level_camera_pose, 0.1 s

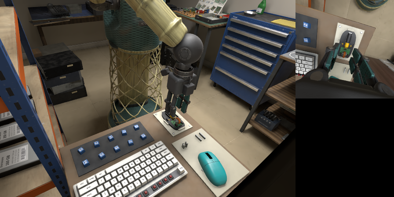R 125 429 489, 0 100 0, 87 0 49, 40. Camera 511, 3 62 78, 100 -4 0
R531607372500600500587500549040

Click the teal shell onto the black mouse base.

R537607361500600500590500544069
